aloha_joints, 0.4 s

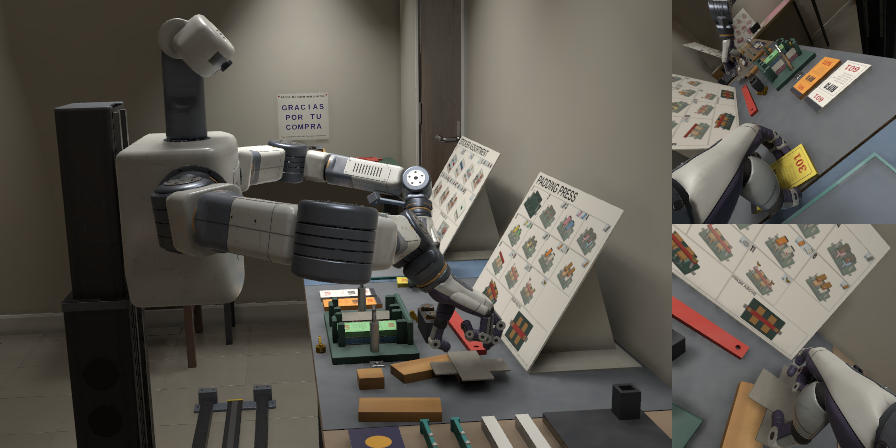R joints 96 57 -108 127 47 -68 82, 497 -196 841, 0 1 -100, 100 0 0, 34, tips 15 13 109, 15 81 111, 6 43 74, -10 40 66, -21 39 59. L joints 81 67 -91 87 124 -73 -84, 498 333 815, 0 0 -100, 10 100 0, 47, tips 15 -14 125, 24 -76 126, 6 -76 125, -10 -40 66, -21 -39 60. Torso joints 590. Base. Camera 212 -1449 1328, 6 98 -21, 100 -7 -3
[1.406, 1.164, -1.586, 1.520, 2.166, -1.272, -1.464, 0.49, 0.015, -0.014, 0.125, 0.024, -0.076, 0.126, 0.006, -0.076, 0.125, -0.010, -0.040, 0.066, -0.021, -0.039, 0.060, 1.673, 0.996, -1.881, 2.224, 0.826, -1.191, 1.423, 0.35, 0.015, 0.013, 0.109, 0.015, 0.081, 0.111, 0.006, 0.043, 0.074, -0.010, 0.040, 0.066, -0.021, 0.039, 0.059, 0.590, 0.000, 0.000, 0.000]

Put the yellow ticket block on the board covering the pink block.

[1.453, 1.169, -1.629, 1.531, 2.177, -1.271, -1.457, 0.32, 0.016, -0.032, 0.122, 0.023, -0.066, 0.124, 0.006, -0.067, 0.123, -0.010, -0.040, 0.061, -0.020, -0.039, 0.054, 1.675, 0.997, -1.880, 2.226, 0.828, -1.192, 1.423, 0.35, 0.015, 0.013, 0.109, 0.015, 0.081, 0.111, 0.006, 0.043, 0.074, -0.010, 0.040, 0.066, -0.022, 0.039, 0.059, 0.589, 0.000, 0.000, 0.000]
